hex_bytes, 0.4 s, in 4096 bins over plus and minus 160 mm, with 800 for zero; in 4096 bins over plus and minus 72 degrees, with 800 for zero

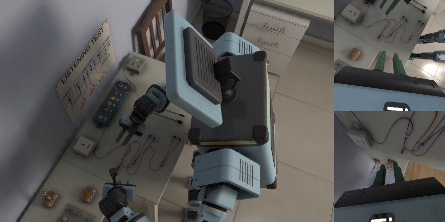R -171 1280 598, -54 68 -50, 84 49 -24, 22. L -138 1197 381, 4 81 58, 100 0 -7, 22. Base. Camera 1400, 2 86 51, 100 -2 0

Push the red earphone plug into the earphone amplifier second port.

818989AA264781FA3BCCF800800800800800800CDC800800800
